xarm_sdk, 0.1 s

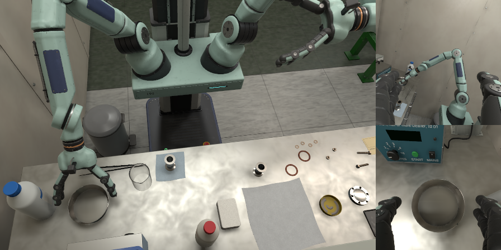R 645 -418 971, 60 -1 -80, -3 -100 0, 152, tips 0 -88 177, 15 87 179, -15 87 178. L 419 186 1413, -6 -100 -7, -91 2 42, 152, tips 0 92 177, 15 -91 178, -15 -91 178. Camera 955 -142 1876, -51 9 -86, 14 99 2
right.set_servo_cartesian([645.0, -418.4, 970.8, -179.8, -36.9, -1.7])
right.set_gripper_position(850)
right.move_thumb(0.0, -88.3, 176.6)
right.move_index(15.2, 87.3, 178.6)
right.move_middle(-15.2, 86.8, 178.4)
left.set_servo_cartesian([419.5, 186.1, 1413.3, 99.8, -64.8, -12.1])
left.set_gripper_position(850)
left.move_thumb(0.0, 92.0, 176.6)
left.move_index(15.2, -90.6, 178.0)
left.move_middle(-15.2, -90.6, 178.0)

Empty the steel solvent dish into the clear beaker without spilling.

right.set_servo_cartesian([653.1, -418.5, 945.7, -179.9, -37.0, -1.6])
right.move_thumb(0.0, -88.2, 176.7)
right.move_index(15.2, 87.5, 178.4)
right.move_middle(-15.2, 86.7, 178.5)
left.set_servo_cartesian([419.2, 186.3, 1413.2, 99.7, -64.8, -12.1])
